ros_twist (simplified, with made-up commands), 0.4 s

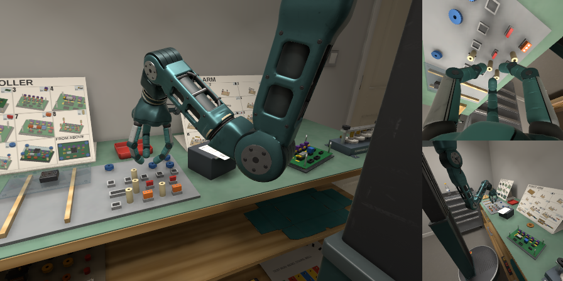R 393 183 104, 1 15 -99, -100 4 0, 28, tips 0 -22 153, 19 11 153, -19 11 153. Base. Camera -167 290 365, 83 -43 -36, -45 -89 3

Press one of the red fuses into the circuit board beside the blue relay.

twist: {linear: {x: -0.004, y: -0.009, z: -0.094}, angular: {x: 0.01, y: -0.01, z: 0.04}}
gripper: {position: 0.003}
thumb: {thumb_x: 0.000, thumb_y: 0.026, thumb_z: -0.013}
index: {index_x: -0.033, index_y: -0.019, index_z: -0.018}
middle: {middle_x: 0.033, middle_y: -0.019, middle_z: -0.018}
cmd_vel: {linear: {x: 0.000, y: 0.000}, angular: {z: 0.000}}
